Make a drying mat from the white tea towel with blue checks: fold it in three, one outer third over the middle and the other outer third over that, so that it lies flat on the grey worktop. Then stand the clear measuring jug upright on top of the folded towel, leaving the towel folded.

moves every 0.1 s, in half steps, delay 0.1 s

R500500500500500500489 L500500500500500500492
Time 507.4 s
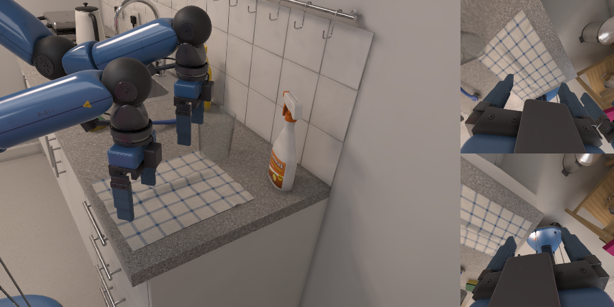C532 R468612380500600500482500402094e391570363 L488600427500600500482500402094e413567441

R492500512501494499500 L505500510500496497500
R482502527501486496473 L513498524501492493480
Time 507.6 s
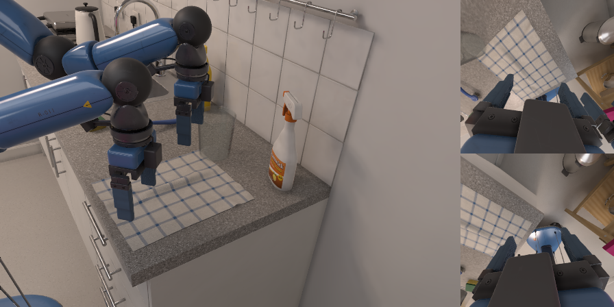C532 R467612380500600500484501401094e391570364 L489600428501600500483500401089e413567441

R470506543503478494500 L522498540503486491500
R463506556504472493464 L528498552504482490487
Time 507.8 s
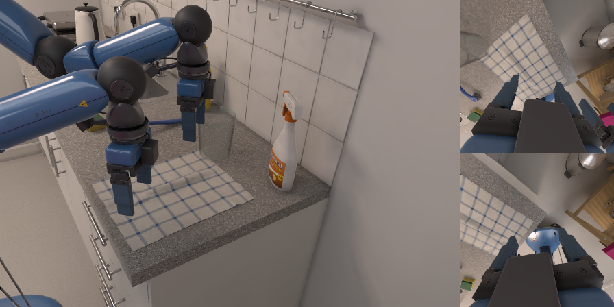C532 R465612385503600501492502400071e388574365 L491600432504600501488502401074e414567443

R461508562505468491500 L531498557505480486500
R461510562505468491477 L533498556504480484488
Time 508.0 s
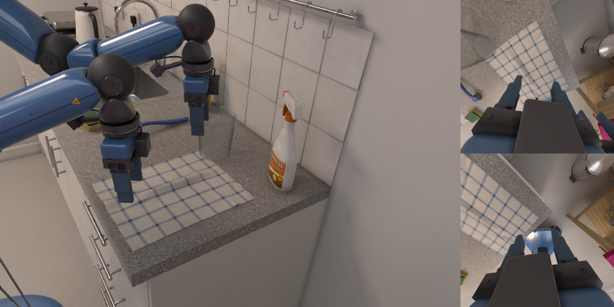C532 R460613392506600504504504400050e384578367 L495600438509600503496504400061e414567445

R459510561505468491500 L530498556502480486500
R459508561505468491485 L528496554504480487491
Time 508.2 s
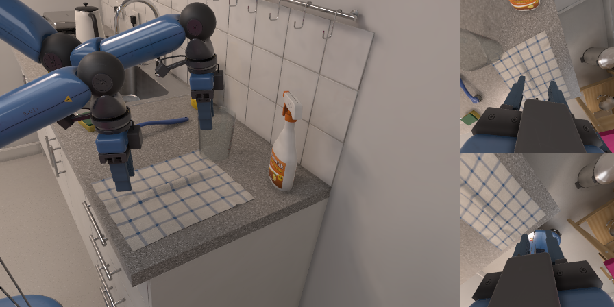C532 R456614399509599507516505401034e379581369 L498600444514599505504505400049e414567448

R461508562504468490500 L524492556505480486500
R461508562504468490500 L521490556505480486500
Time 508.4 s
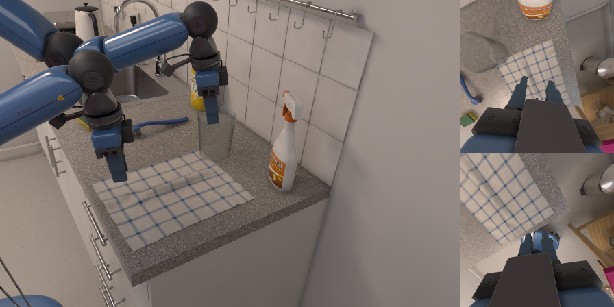C532 R452615405511599509529506404021e375584371 L501599451518598508512506401040e414567450

R459508563504468493500 L519488559505480489500
R458508562504468493500 L513486559504480490500
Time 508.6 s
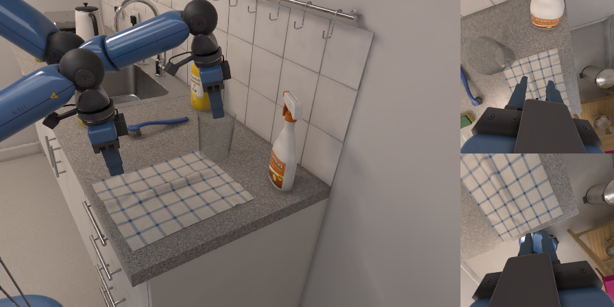C532 R447616412513598512540506409021e372586373 L503598457522597512520507402040e415567452

R461508562505468491500 L510486559503480491500
R461508562505468491500 L509484558504480493500
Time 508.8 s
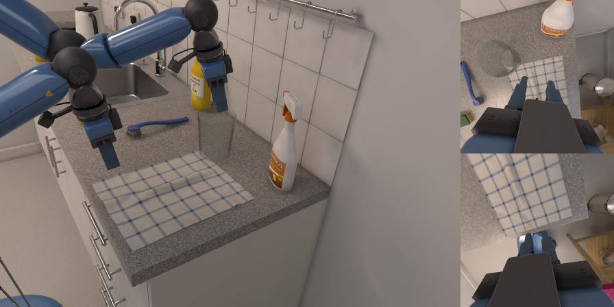C532 R443617419515598516552506415021e368588374 L504597464524596514527507404040e415567455

R459508561505466491500 L507480559505478491500
R458508562505468491500 L504480559505480491500
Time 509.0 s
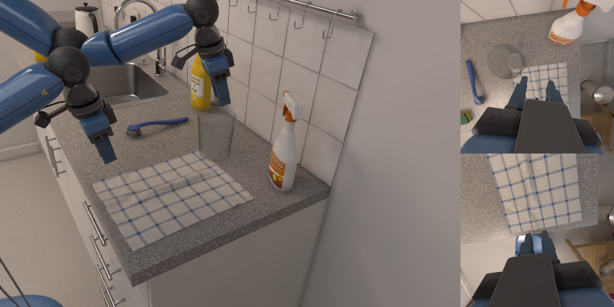C532 R438618426516597519562506422021e365589376 L505595470526595518536508407040e415566457

R461506559504470493500 L502480559504480493500
R463506556504472493500 L502480554504482493500
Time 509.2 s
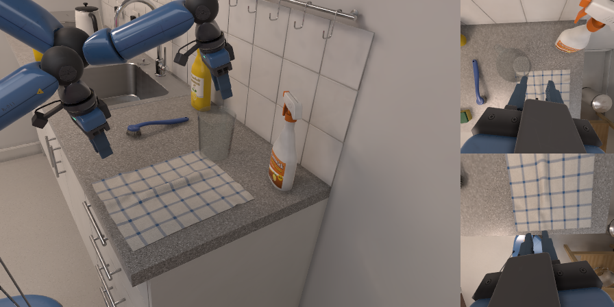C532 R434619433516596523571505430021e362590377 L506593477527594521543508410040e415566459

R470506543504476493500 L501484542503486494500
R480504530504484496500 L501490528501490496500
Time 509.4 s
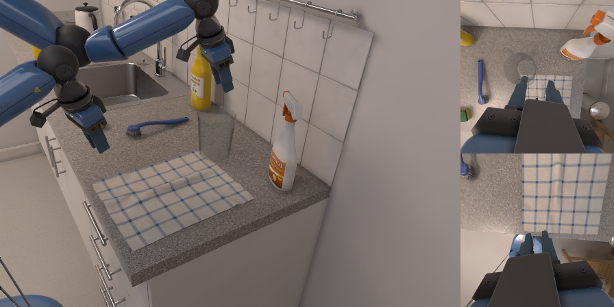C532 R430620438517595526578503437021e360591378 L506591482528593524548508413040e415565461

R488502516501492499500 L502494516
R496500504 L502498504501498499500
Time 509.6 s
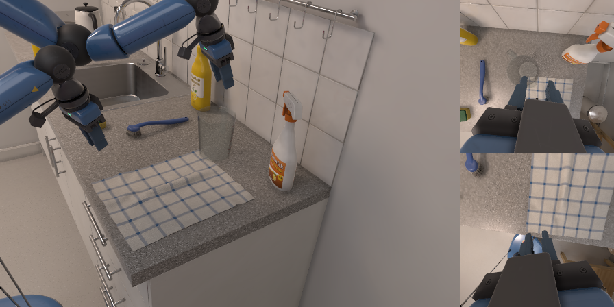C532 R429620440516595527580503440021e360591378 L506590484528593525550508414040e415565462

hold
L499500499
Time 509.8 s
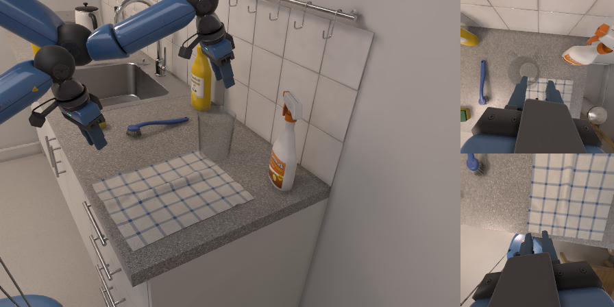C532 R429620440516595527580503440021e360591379 L506590484528593525550508414040e415565462

hold
R500504500 L497504500
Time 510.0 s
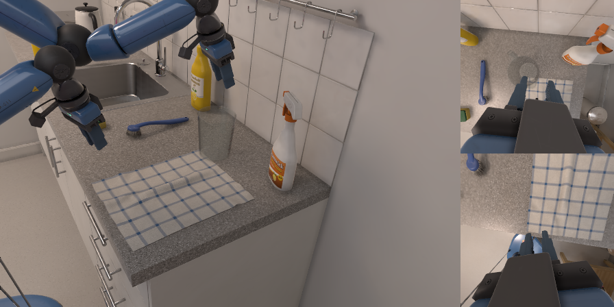C532 R429620440516595527580503440021e360591378 L506590484528593525550508414040e415565462

R500516500e499516499 L499514501e500514500
R499530499e500534500 L500530500e503530500
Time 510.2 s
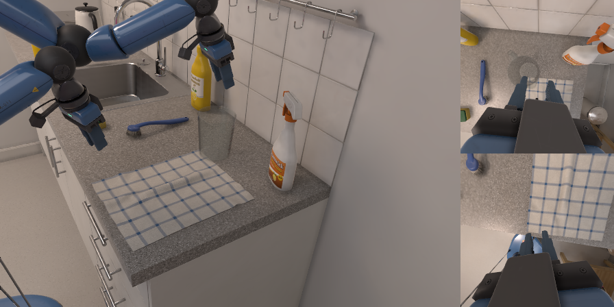C532 R429622440516595527580503440021e360592378 L506592484528592525550508414040e415567462

R499542499e499544499 L500544500e501542499
R501550501e497544497 L501552499e499544499
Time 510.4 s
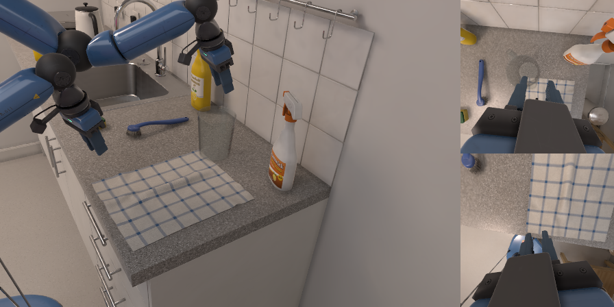C532 R429626440516595527580503440021e359597378 L506597484528593525550508414040e415571462

R501548501e499542499 L500546500e500542500
R499542499e499542499 L500540500e500540500
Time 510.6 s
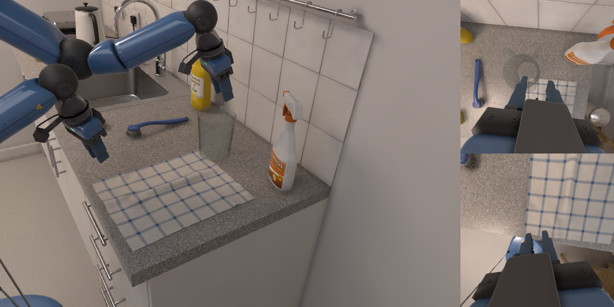C532 R429632440516595527580503440021e359602378 L506603484528593525550508414040e415576462

R499536499e500540500 L500536500500500500500e501538501
R499538499e500540500 L499538499e500540500
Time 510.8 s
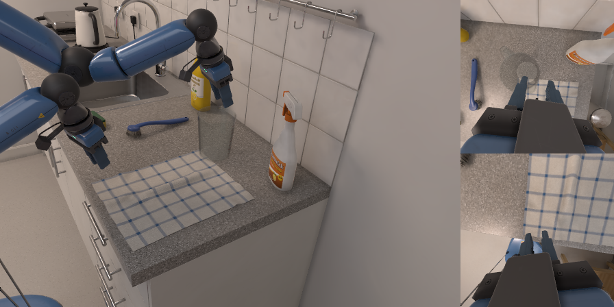C532 R429635440516595527580503440021e359604378 L506606484528593525550508414040e415578462

R500538500e500540500 L499538499e500540500
R500540500e500540500 L500538500e500540500
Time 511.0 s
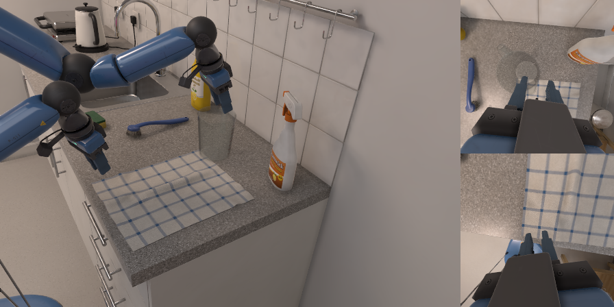C532 R429641440516595527580503440021e359611378 L506611484528593525550508414040e415585461

R500538500e500540500 L500538500e500540500
R500530500e501540501 L499532501e503538500
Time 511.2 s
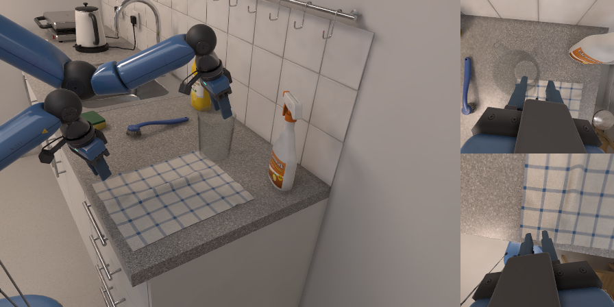C532 R429645440516595527580503440021e359615378 L506616484528593525550508414040e415589461

R500516500e503528503 L499516501e503526500
L500502500
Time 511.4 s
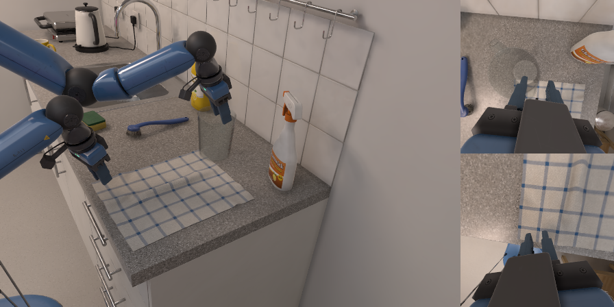C532 R429647440516595527580503440021e360619378 L506618484528593525550508414040e415593462

hold
hold
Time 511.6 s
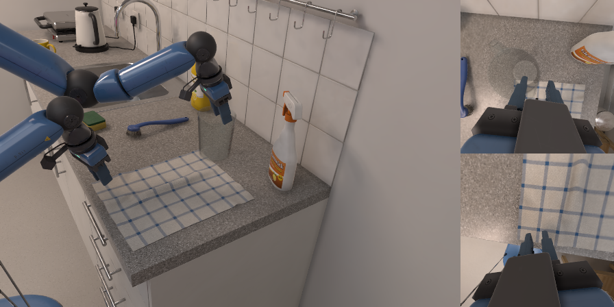C532 R429647440516595527580503440021e360619379 L506618484528593525550508414040e416592462

hold
hold
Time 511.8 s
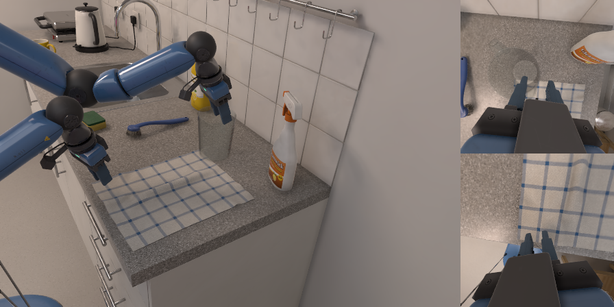C532 R429647440516595527580503440021e360619378 L506618484528593525550508414040e416592462

L500518506496500499500
L502536513494500497497
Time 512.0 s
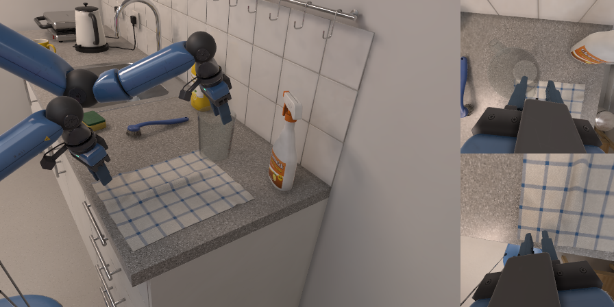C532 R429647440516595527580503440021e360619378 L506619484528593524550507414040e415593462

R499500501 L508546515
L512546514
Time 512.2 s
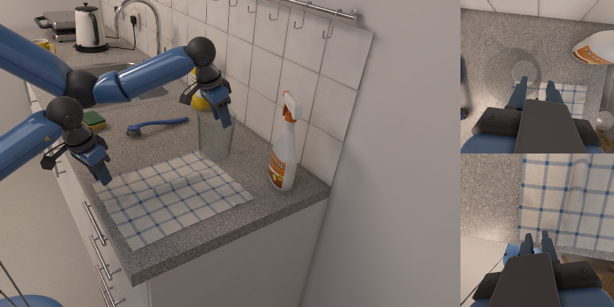C532 R429647440516595527580503440021e360619378 L507624486529593523550506414040e414594463

L512540511
L510530507
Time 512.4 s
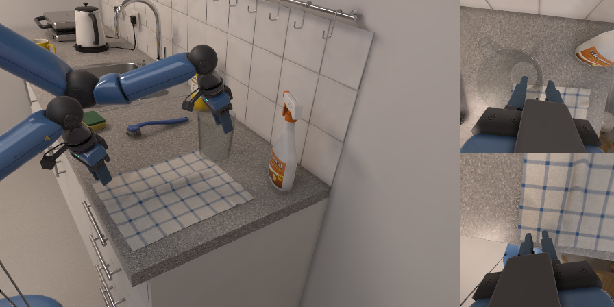C532 R429647440516595527580503440021e360619379 L508629487529593523550506414037e414594464

L506516503
hold
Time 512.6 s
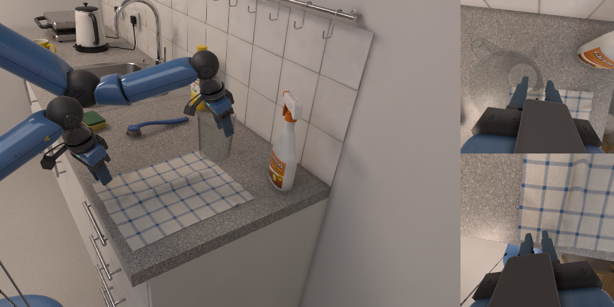C532 R429647440516595527580503440021e360619379 L509631488529593523550506414037e414594464

hold
L499498499500500500463
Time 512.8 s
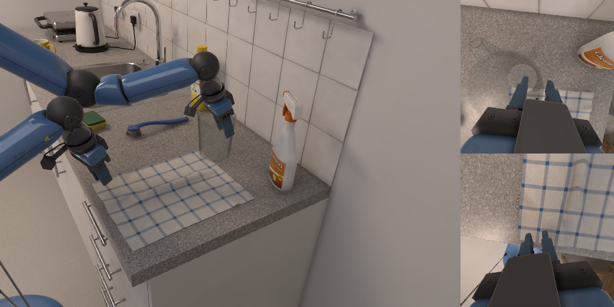C532 R429647440516595527580503440021e360619379 L509631488529593523550506414037e414594464

hold
L500500500
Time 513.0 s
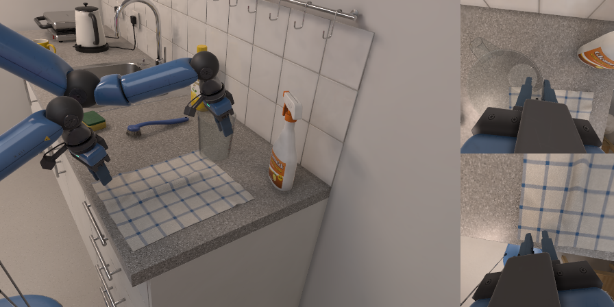C532 R429647440516595527580503440021e360619379 L509631487529593523550506414009e414594464

hold
hold
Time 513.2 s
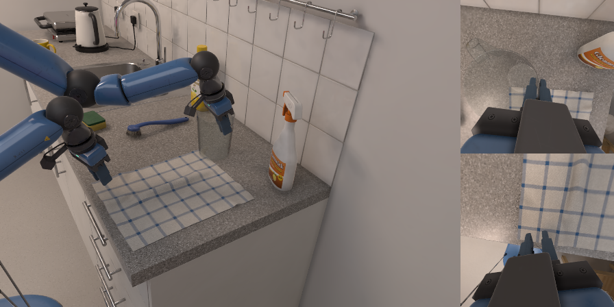C532 R429647440516595527580503440021e360619379 L509631488529593523550506414008e415594464

hold
L508484524
L516468550499504499500
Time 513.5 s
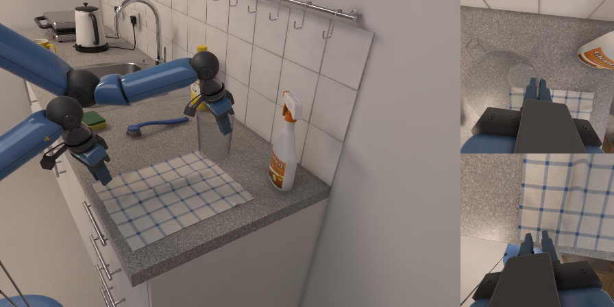C532 R429647440516595527580503440021e360619378 L509631488529593523550506414008e415592465

L523470574499508499500
L525488584500508500500
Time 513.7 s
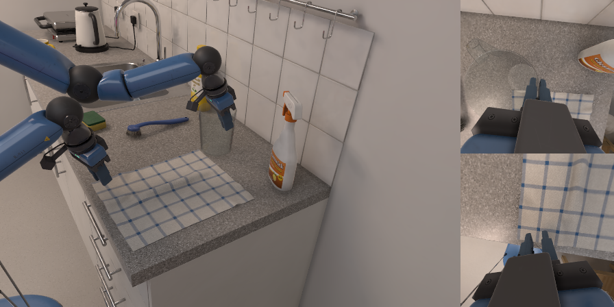C532 R429647440516595527580503440021e360619379 L511627495530593522548505413008e417587469

L522500570500506500500
L514508546501504499500
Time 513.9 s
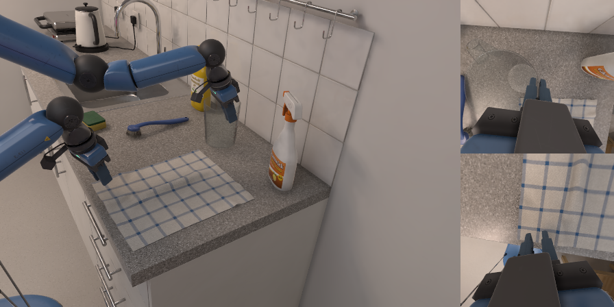C532 R429647440516595527580503440021e360619379 L514627504530593521546505411008e420581474

L508516527
L503522514
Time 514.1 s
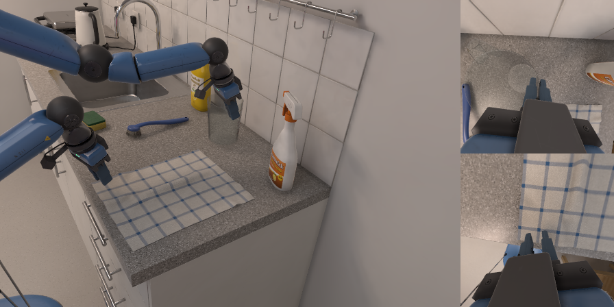C532 R429647440516595527580503440021e360619379 L516629509531593520545505411008e420579476

L502514504501500501500
hold
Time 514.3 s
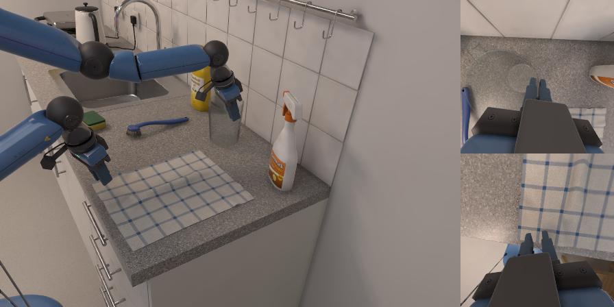C532 R429647440516595527580503440021e360619378 L516631510531593521545505411008e421577476

hold
hold
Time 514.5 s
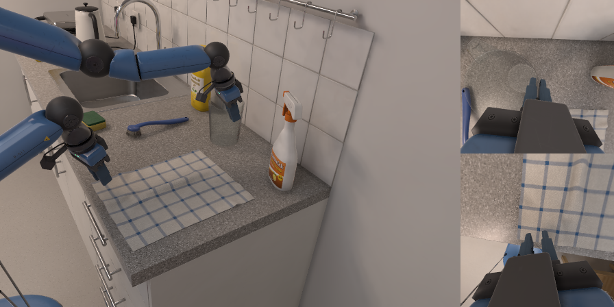C532 R429647440516595527580503440021e360619378 L516631510530593522545506411008e421577476

R500500500 L500502500499500499522
hold
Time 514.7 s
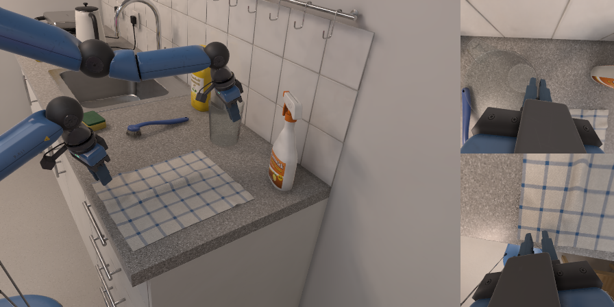C532 R429647440516595527580503440021e360619378 L516631510530593522545506411008e421578476

hold
hold
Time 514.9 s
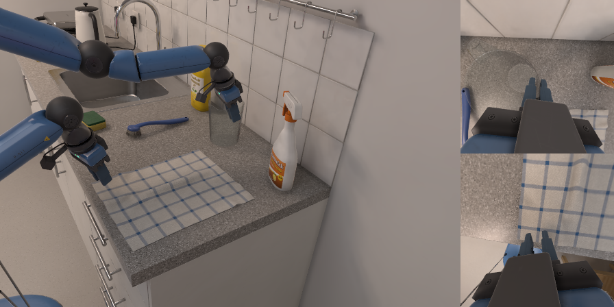C532 R429647440516595527580503440021e360619378 L516631510531593521545506411025e421578476

hold
hold
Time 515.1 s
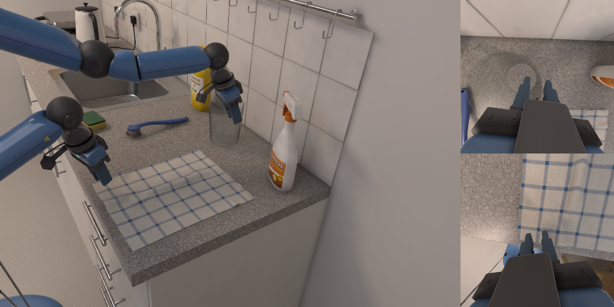C532 R429648440516595527580503440021e360619378 L516631510531593521545505411030e421578476

L493484496
L486460489
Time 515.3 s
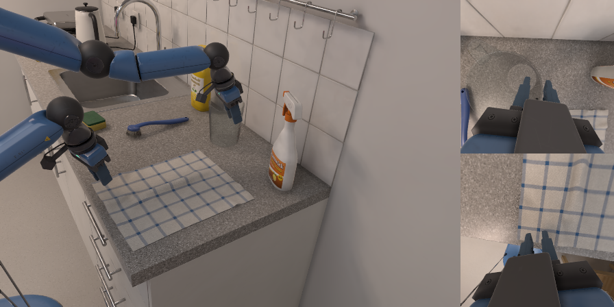C532 R429648440516595527580503440021e360619378 L516631510531593521545505411030e420579476

L481438485
L477426484
